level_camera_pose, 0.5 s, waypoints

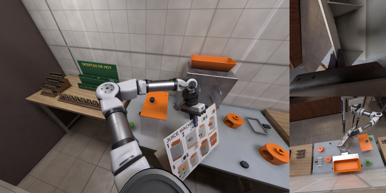R 270 452 299, 28 87 -41, -47 50 73, 3. Base. Camera 718, 0 65 76, 100 0 0
R567613325528587459453550573003 B500500500

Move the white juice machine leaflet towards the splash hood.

R545613327545587479421550535000
